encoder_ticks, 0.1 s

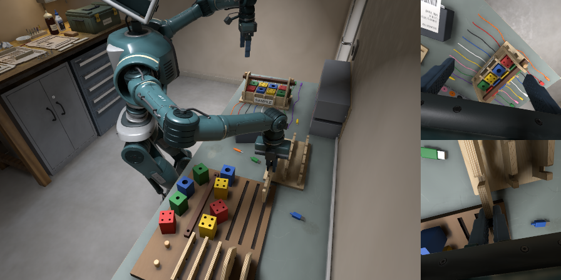R joints 97 67 -110 92 -91 73 -39, 478 -415 931, 8 -3 -100, 89 -44 8, 9. L joints 110 28 -86 88 -73 103 -118, 468 110 1163, 0 0 -100, 0 100 0, 110. Torso joints 425. Base. Camera 232 -1022 1599, 4 76 -65, 100 -8 -3
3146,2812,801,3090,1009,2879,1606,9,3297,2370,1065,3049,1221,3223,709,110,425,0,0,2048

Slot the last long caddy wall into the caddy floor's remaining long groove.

3156,2737,790,3105,997,2864,1704,0,3297,2370,1065,3049,1221,3223,709,110,424,0,0,2048
